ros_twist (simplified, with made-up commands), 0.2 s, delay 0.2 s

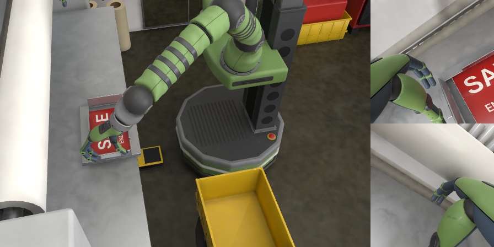R 661 81 1180, 0 0 -100, 100 0 0, 118, tips 15 -28 141, 23 110 144, 6 110 144. L 639 659 1001, -1 -1 -100, -100 0 1, 73, tips 15 3 145, 23 -84 144, 6 -86 143. Camera 549 1367 1930, -13 -64 -76, -98 21 -1

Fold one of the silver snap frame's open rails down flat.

right_twist: {linear: {x: 0.000, y: 0.000, z: 0.000}, angular: {x: 0.00, y: 0.00, z: 0.00}}
right_gripper: {position: 0.118}
right_thumb: {thumb_x: 0.000, thumb_y: 0.000, thumb_z: 0.000}
right_index: {index_x: 0.000, index_y: 0.000, index_z: 0.000}
right_middle: {middle_x: 0.000, middle_y: 0.000, middle_z: 0.000}
left_twist: {linear: {x: -0.001, y: 0.003, z: -0.002}, angular: {x: 0.00, y: 0.00, z: 0.00}}
left_gripper: {position: 0.080}
left_thumb: {thumb_x: 0.000, thumb_y: 0.000, thumb_z: 0.000}
left_index: {index_x: 0.000, index_y: 0.000, index_z: 0.000}
left_middle: {middle_x: 0.000, middle_y: 0.000, middle_z: 0.000}
